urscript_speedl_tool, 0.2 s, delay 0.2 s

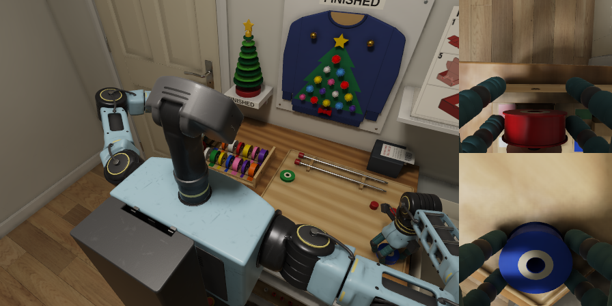R 440 777 411, 0 100 0, 98 0 19, 45, tips 19 -30 132, 19 31 131, -19 31 131, -19 -31 131. L -169 727 882, -26 95 14, 48 0 88, 47, tips 19 32 131, 19 -31 131, -19 -34 131, -19 34 131. Base. Camera 802, -3 66 75, 100 4 0

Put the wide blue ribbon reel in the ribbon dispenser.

speedl(in_tool([0.000, 0.000, -0.002, 0.00, 0.00, 0.00]), a=5) # right
rq_move(194) # right
set_thumb([0.000, 0.018, -0.007]) # right
set_index([0.000, -0.031, -0.012]) # right
set_middle([0.000, -0.026, -0.008]) # right
set_ring([0.000, 0.026, -0.008]) # right
speedl(in_tool([-0.005, -0.001, 0.010, 0.00, 0.20, 0.00]), a=5) # left
rq_move(147) # left
set_thumb([0.000, 0.000, 0.000]) # left
set_index([0.000, 0.000, 0.000]) # left
set_middle([0.000, 0.005, -0.005]) # left
set_ring([0.000, -0.005, 0.000]) # left
set_base([0.000, 0.000, 0.00])
